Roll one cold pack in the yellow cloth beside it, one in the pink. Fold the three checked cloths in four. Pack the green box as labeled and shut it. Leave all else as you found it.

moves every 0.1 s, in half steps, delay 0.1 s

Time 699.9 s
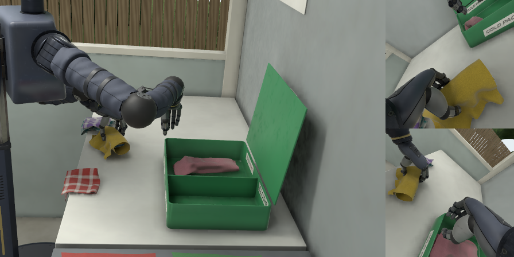C523 R485667644500600500494500600031t515524624i521570625m504569625r487571622l473572609e470612543 L435691676507600503408508463049t517492624i521427625m504428625r487430622l472432609e355670722

L525456525506514486500
L528456531503518489500
L530456535500522494500
L535456541500526494500
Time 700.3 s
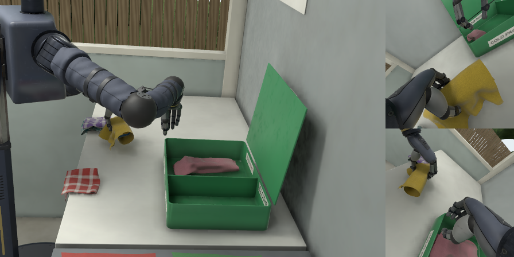C523 R485667644500600500494500600031t515524624i521570625m504569625r487571622l473572609e470611543 L441682682517598505405518474049t517492624i521427625m504428625r487430622l472432609e357665730

L540456545500526494500
L542458551499526496500
L542460554499526496500e510444564
L544462555500526494500e509442559
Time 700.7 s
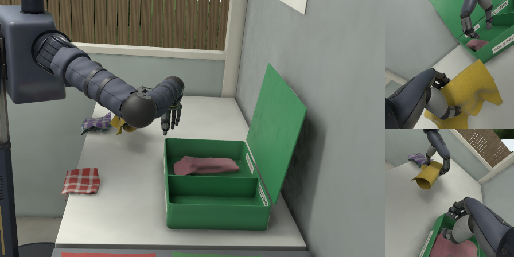C523 R485667644500600500494500600031t515524624i521570625m504569625r487571622l473572609e470611543 L449673691521598501403521492049t517492624i521427625m504428625r487430622l472432609e359657742

L547462555500524494500e507446552
L548468554500524494500
L547472552500526494500
L547476549500526497500
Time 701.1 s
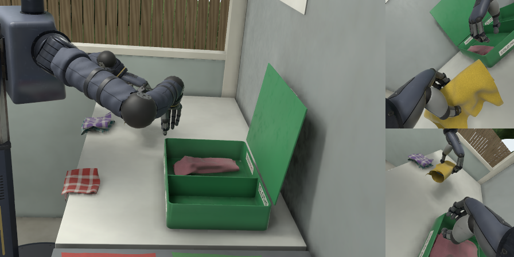C523 R485667644500600500494500600031t515524624i521570625m504569625r487571622l473572609e470612543 L459666703524597497404524511049t517492624i521428625m504428625r487430622l472432609e361645753

L547480549499524499500
L547482547499524499500
L548482548500522500500
L550484547500522500500
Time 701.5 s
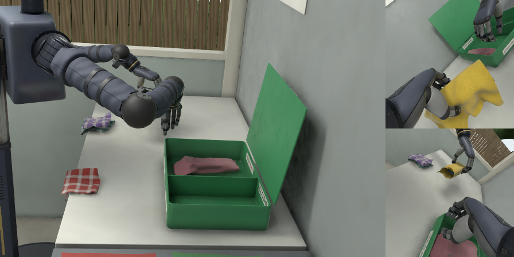C523 R485667644500600500494500600031t515524624i521570625m504569625r487571622l473572609e470612543 L469662713525597493408526528049t517492624i521428625m504428625r487430622l472432609e365636759

L551486545500524500500
L551488545499524499500
L551488545499524499500
L550490541500522500500
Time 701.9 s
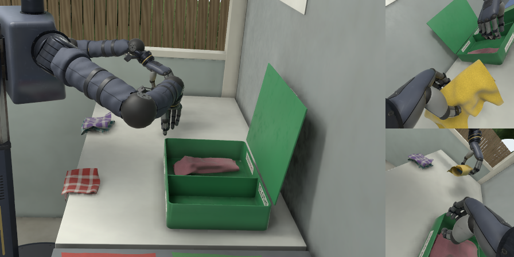C523 R485667644500600500494500600031t515524624i521570625m504569625r487571622l473572609e470612543 L480659723523597488414526543049t517492624i521428625m504428625r487430622l472432609e373630760

L545492537500520500500
L535496530501516499500
L524498521501512499500
L511498511
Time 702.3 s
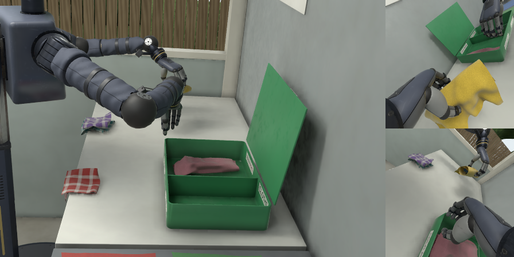C523 R485667644500600500494500600031t515524624i521570625m504569625r487571622l473572609e470612543 L490658731521597485421526556049t517492624i521428625m504428625r487430622l472432609e384628757

hold
hold
L499498499
hold
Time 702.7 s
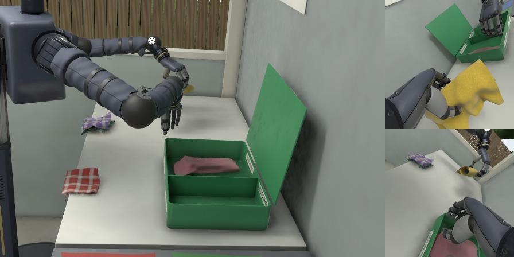C523 R485667644500600500494500600031t515524624i521570625m504569625r487571622l473572609e470612543 L491657733521597485423526558049t517492624i521428625m504428625r487430622l472432609e386628756

hold
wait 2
B500500497
B500500490
B500500478
